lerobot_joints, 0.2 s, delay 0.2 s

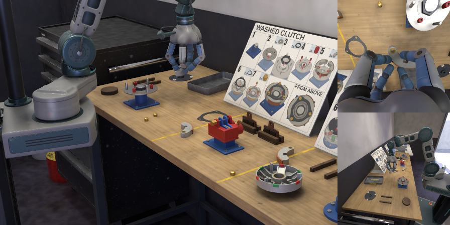R joints -57 55 16 101 -2 63 -56, 527 162 132, 0 1 -100, 51 86 1, 27, tips 0 -19 154, 34 0 158, 0 27 156, -12 0 151. Torso joints 587. Base. Camera 27 -1599 654, 22 91 -35, 97 -25 -5
{"j1.pos": -57.4, "j2.pos": 54.9, "j3.pos": 15.8, "j4.pos": 101.2, "j5.pos": -1.6, "j6.pos": 63.0, "j7.pos": -55.5, "grip.pos": 17, "thumb_x.pos": 0.0, "thumb_y.pos": -19.1, "thumb_z.pos": 154.0, "index_x.pos": 34.2, "index_y.pos": 0.0, "index_z.pos": 158.0, "middle_x.pos": 0.0, "middle_y.pos": 27.0, "middle_z.pos": 156.4, "ring_x.pos": -12.2, "ring_y.pos": 0.0, "ring_z.pos": 150.6, "t1.pos": 587.3, "forward.pos": 0.0, "left.pos": 0.0, "turn_left.pos": 0.0}

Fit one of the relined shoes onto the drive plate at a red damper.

{"j1.pos": -64.1, "j2.pos": 64.7, "j3.pos": 2.3, "j4.pos": 115.8, "j5.pos": -8.5, "j6.pos": 63.4, "j7.pos": -44.8, "grip.pos": 8, "thumb_x.pos": 0.0, "thumb_y.pos": -14.2, "thumb_z.pos": 151.6, "index_x.pos": 12.0, "index_y.pos": 0.0, "index_z.pos": 149.0, "middle_x.pos": 0.0, "middle_y.pos": 10.9, "middle_z.pos": 149.0, "ring_x.pos": -11.6, "ring_y.pos": 0.0, "ring_z.pos": 150.0, "t1.pos": 587.0, "forward.pos": 0.1, "left.pos": 0.0, "turn_left.pos": 0.0}
